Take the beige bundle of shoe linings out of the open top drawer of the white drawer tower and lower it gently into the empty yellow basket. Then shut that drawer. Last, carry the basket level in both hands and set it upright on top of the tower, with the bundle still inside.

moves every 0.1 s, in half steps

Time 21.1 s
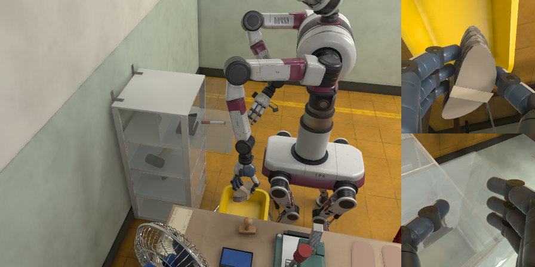C539 R559772618442564451505442418042t500470645i523529647m500529647r477529647e560670679 L548803529505598483587487453037t500533645i523484646m500478647r477472646e533670560

R500558500498500498500e476568499 L500556500500500498500e477560503
R502550500e476564499 L500550500e476556505
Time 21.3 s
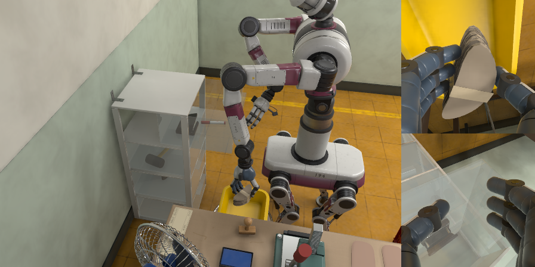C539 R559778618442565450505442419042t500470645i523529647m500529647r477529647e557677679 L548809529506598483587487453037t500533645i523484646m500478647r477472646e531676560

R500544500e476560499 L500544500e474550505
R498534500502500502500e473554501 L496536501500500502500e474542505
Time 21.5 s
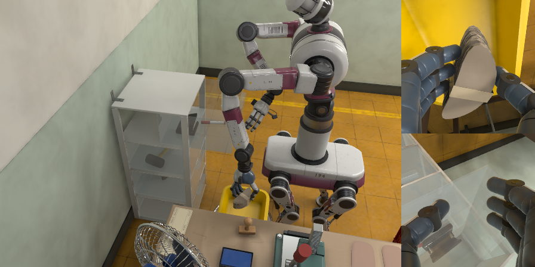C539 R559783618442565450505442419042t500470645i523529647m500529647r477529647e555683679 L548814529506598483587487453037t500533645i523484646m500478647r477472646e528682560

R496520501e473542501 L494520501e474528505
R496504501 L493504503499500504500e485508503
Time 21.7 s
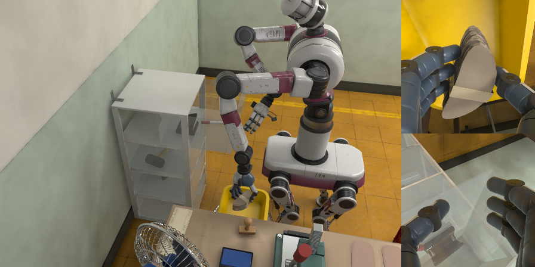C539 R558785618442565451505442419042t500470645i523529647m500529647r477529647e552688679 L548817529505598483587487453037t500533645i523484646m500478647r477472646e525685561

R498496500500500502500 Le496498501
hold
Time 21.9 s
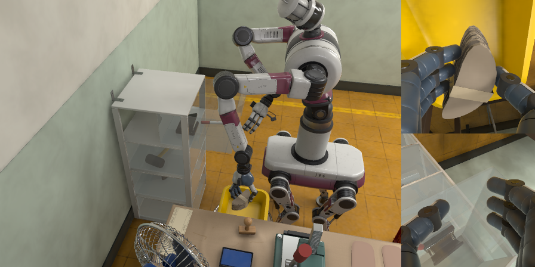C539 R558785618441564450506442419042t500470645i523529647m500529647r477529647e551687680 L547816530504598482588488453037t500533645i523484646m500478647r477472646e525685561

L502502498
hold
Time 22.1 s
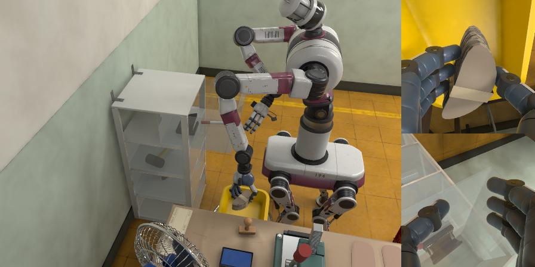C539 R558785618441564450506442419042t500470645i523529647m500529647r477529647e551687679 L547816530504598482588488453037t500533645i523484646m500478647r477472646e525685561

L500502500
L502514500
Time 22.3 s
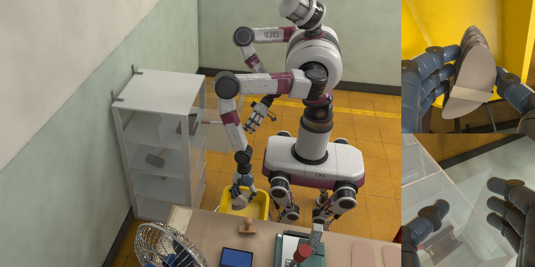C539 R558785618441564450506442419042t500470645i523529647m500529647r477529647e551688679 L547816530504598482588488453037t500533645i523484646m500478647r477472646e525685561

L502534500
L502556500502500498500
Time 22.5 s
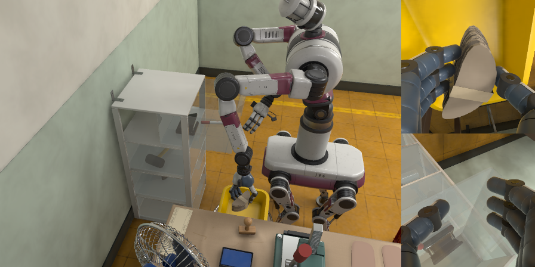C539 R558785618441564450506442419042t500470645i523529647m500529647r477529647e551688679 L547820530504598482588488453037t500533645i523484646m500478647r477472646e525688561

L502572502
L502582502
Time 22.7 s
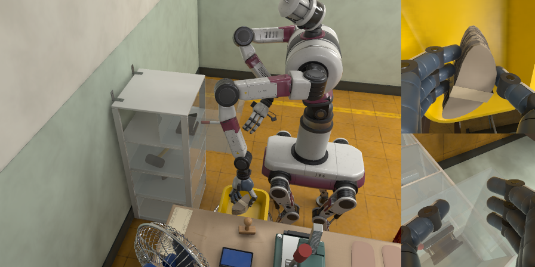C539 R558785618441564450506442419042t500470645i523529647m500529647r477529647e551688679 L547827530505598483587488453037t500533645i523484646m500478647r477472646e525695560

L502582502500502500500
L502568502
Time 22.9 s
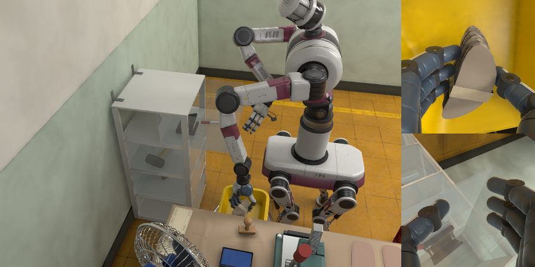C539 R558785618441564450506442419042t500470645i523529647m500529647r477529647e551688679 L547836530505598483587488453037t500533645i523484646m500478647r477472646e526704560

L502548502500500500500
L500526500
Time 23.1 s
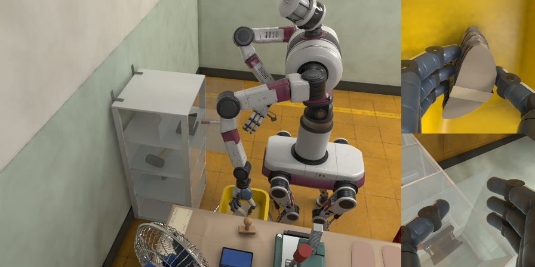C539 R558785618441564450506442419042t500470645i523529647m500529647r477529647e551688679 L548841530505598483587487453037t500533645i523484646m500478647r477472646e527709560

L500510500
R500502500
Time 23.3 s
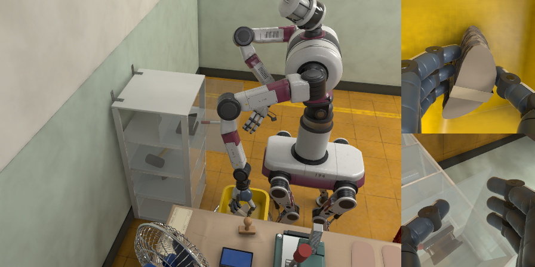C539 R558785618441564450506442419042t500470645i523529647m500529647r477529647e551688679 L547843530505598483587487453037t500533645i523484646m500478647r477472646e528710560

hold
hold
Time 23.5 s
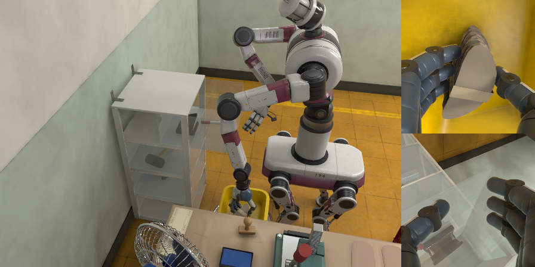C539 R558785618441564450506442419042t500470645i523529647m500529647r477529647e551688679 L547843530505598483587488453037t500533645i523484646m500478647r477472646e528710560

L500502500
L500506500
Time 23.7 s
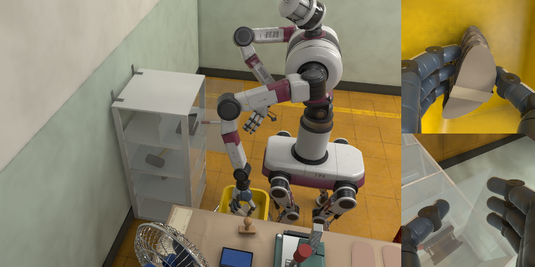C539 R558785618441564450506442419042t500470645i523529647m500529647r477529647e551688679 L547843530505598483587488453037t500533645i523484646m500478647r477472646e528710560

L500510500
L500512500
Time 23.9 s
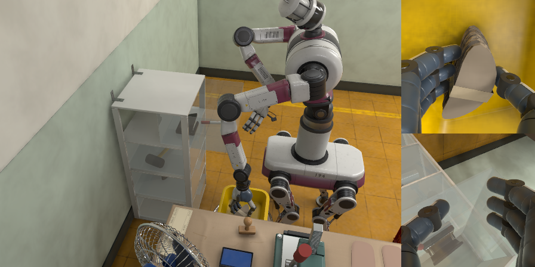C539 R558785618441564450506442419042t500470645i523529647m500529647r477529647e551688679 L547844530505598483587487453037t500533645i523484646m500478647r477472646e528711560

L500512500
L500510500
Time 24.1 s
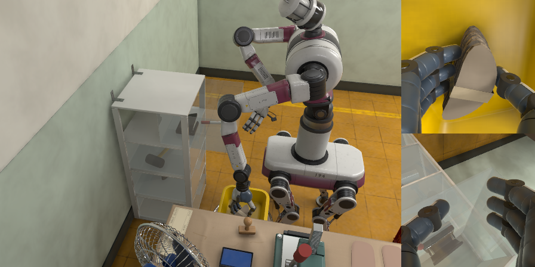C539 R558785618441564450506442419042t500470645i523529647m500529647r477529647e551688679 L547845530505598483587488453037t500533645i523484646m500479646r477473646e528712559

L500498500
hold
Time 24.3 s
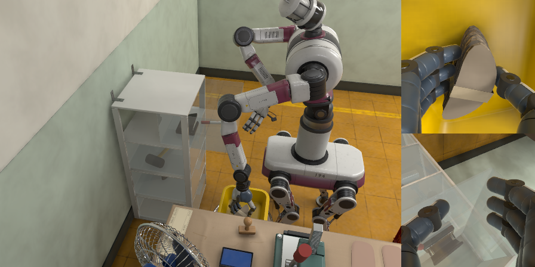C539 R558785618441564450506442419042t500470645i523529647m500529647r477529647e551688679 L547845530505598483587488453037t500533645i523484646m500479646r477473646e528712560

hold
hold
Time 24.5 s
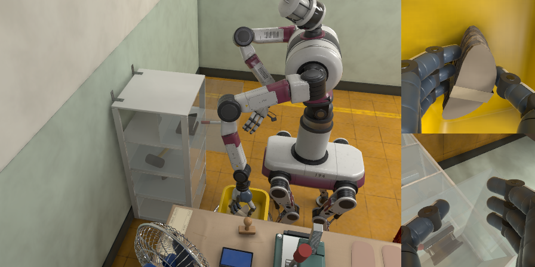C539 R558785618441564450506442419042t500470645i523529647m500529647r477529647e551688679 L547845530505598483587488453037t500533645i523484646m500479646r477473646e528712559

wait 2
Lt500491498i500504499m500504499r500504499
Lt500499500i500501500m500501500r500501500
Lt500501500i500499500m500499500r500499500
Lt500502500i500498500m500498500r500498500
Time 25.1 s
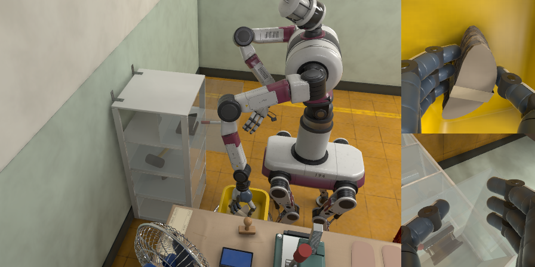C539 R558785618441564450506442419042t500470645i523529647m500529647r477529647e551688679 L547845530505598483587488453041t500536645i523483647m500477647r477471646e528712559

Lt500503500i500496500m500496500r500497500
Lt500505500i500491500m500491500r500494500
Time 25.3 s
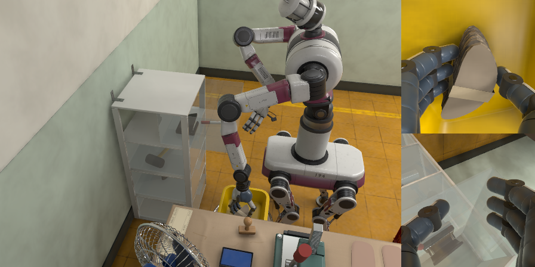C539 R558785618441564450506442419042t500470645i523529647m500529647r477529647e551688679 L547845530505598483587488453045t500537645i523481647m500475647r477469646e528712559

Lt500508500i500482500m500487500r500493500
Lt500505500m500490500r500495500
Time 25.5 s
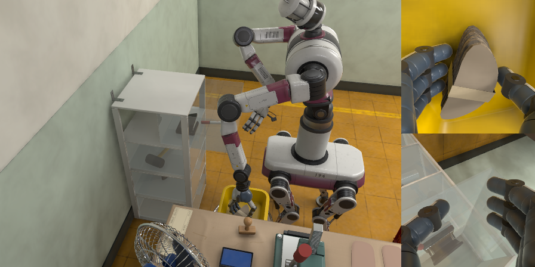C539 R558785618441564450506442419042t500470645i523529647m500529647r477529647e551688679 L547845530505598483587488453056t500541645i523471647m500467647r477465646e528712559

Lt500501500
Lt500497500
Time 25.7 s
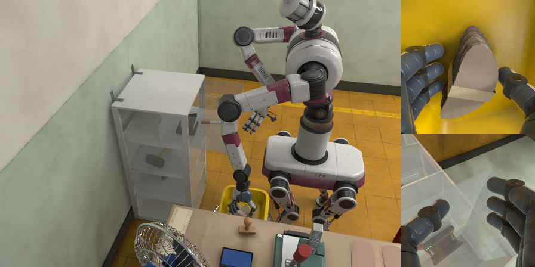C539 R558785618441564450506442419042t500470645i523529647m500529647r477529647e551688679 L547845530505598483587488453060t500542645i523465647m500464647r477464646e528712559

L500494500t500496500
L502480500
